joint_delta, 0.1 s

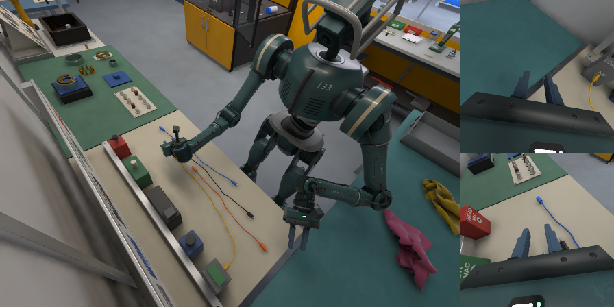R joints 35 2 -12 60 -48 -109 -81, 510 -355 82, -14 -83 -54, -98 18 -1, 30. L joints 5 41 -29 126 -15 -94 -106, 439 336 138, 63 52 -58, 63 -77 -1, 31. Torso joints 481. Base. Camera 784 266 855, -47 -40 -79, -74 67 10

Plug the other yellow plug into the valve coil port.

R499500500502500500499500 L499500500501500500500500 B501531500
